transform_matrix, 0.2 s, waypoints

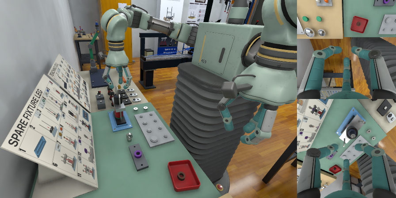R 519 -88 233, 0 0 -100, -99 -14 0, 49, tips 0 -33 147, 28 16 147, -29 16 146. L 338 355 291, 0 0 -100, 49 -87 0, 29, tips 0 23 146, 20 -11 146, -20 -11 146. Base. Camera 630 490 505, -35 -79 -51, -92 38 4
right matrix: 0.141 -0.990 -0.003 0.519 -0.990 -0.141 0.004 -0.088 -0.004 0.002 -1.000 0.233; gripper: 0.049; thumb: 0.000 -0.033 0.147; index: 0.028 0.016 0.147; middle: -0.029 0.016 0.146
left matrix: 0.870 0.493 -0.005 0.338 0.493 -0.870 0.000 0.355 -0.004 -0.002 -1.000 0.291; gripper: 0.029; thumb: 0.000 0.023 0.146; index: 0.020 -0.011 0.146; middle: -0.020 -0.011 0.146
base: 0.000 0.000 0.000

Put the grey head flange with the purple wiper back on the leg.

right matrix: 0.406 -0.914 -0.004 0.516 -0.914 -0.406 0.001 -0.017 -0.003 0.003 -1.000 0.214; middle: -0.028 0.016 0.146
left matrix: 0.870 0.493 -0.005 0.339 0.493 -0.870 -0.001 0.356 -0.005 -0.001 -1.000 0.290; thumb: 0.000 0.022 0.146; index: 0.020 -0.012 0.146
